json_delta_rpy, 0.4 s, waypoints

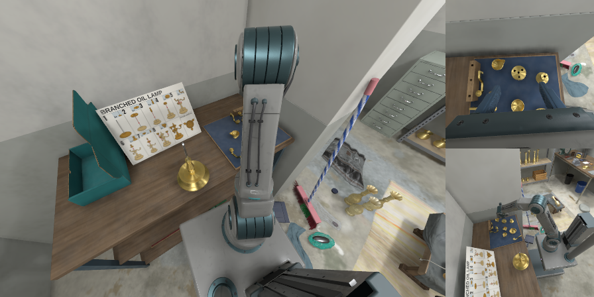R 501 -345 206, 9 -49 -87, -99 -17 -1, 75. Base. Head -25 52. Camera -8 118 678, 56 -26 -79, -42 -91 0

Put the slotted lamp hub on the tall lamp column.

{"arm": {"position": {"x": 14.2, "y": -53.9, "z": -147.2}, "rotation": {"roll": 0.4, "pitch": -0.2, "yaw": 4.8}, "grip": 0.72}, "base": {"forward": 0.1, "left": 0.0, "turn_left": 0.0}}
